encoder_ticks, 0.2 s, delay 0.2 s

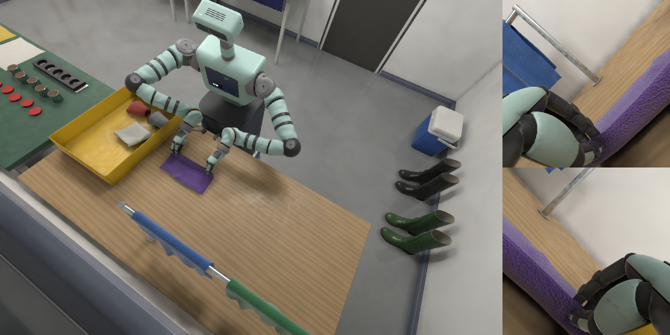R joints 94 36 -98 123 60 -124 163, 493 -35 845, 43 -2 -90, 90 -5 43, 0, tips 13 35 103, 18 48 105, 4 48 104. L joints 61 64 -71 134 29 -94 120, 503 160 845, 43 -3 -90, -90 5 -43, 1, tips 13 -35 103, 17 -49 105, 4 -49 105. Torso joints 177. Base. Camera 954 526 1832, -50 -17 -85, -47 88 10
3119,2458,930,3448,2729,642,3899,0,13,35,103,18,48,105,4,48,104,2747,2778,1238,3575,2377,982,3417,1,13,-35,103,17,-49,105,4,-49,105,177,0,0,2048

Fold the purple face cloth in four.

3066,2454,967,3460,2732,617,3883,0,15,46,98,17,38,101,4,45,103,2734,2778,1233,3590,2399,960,3425,0,15,-45,98,17,-40,101,4,-46,103,176,0,0,2048
